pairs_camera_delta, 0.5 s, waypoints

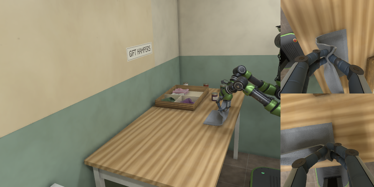R 661 42 1726, -24 88 42, 54 -24 81, 0, tips 0 -8 144, 12 6 147, -12 9 146. L 566 110 1542, -7 89 45, -66 -38 64, 0, tips 0 11 145, 12 -6 146, -12 -6 147. Base. Camera 1500, -8 -95 -29

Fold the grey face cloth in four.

R: position x=-30 y=+22 z=+24 rotation rx=-0.1 ry=+1.2 rz=-8.7 thumb thumb_x=+0 thumb_y=+14 thumb_z=-7 index index_x=+0 index_y=-14 index_z=-7 middle middle_x=+0 middle_y=-11 middle_z=-5 | L: position x=-25 y=+26 z=+19 rotation rx=-1.4 ry=-1.8 rz=-1.4 thumb thumb_x=+0 thumb_y=-14 thumb_z=-7 index index_x=+0 index_y=+10 index_z=-4 middle middle_x=+0 middle_y=+14 middle_z=-7 | base forward=+0 left=+0 turn_left=+0.0
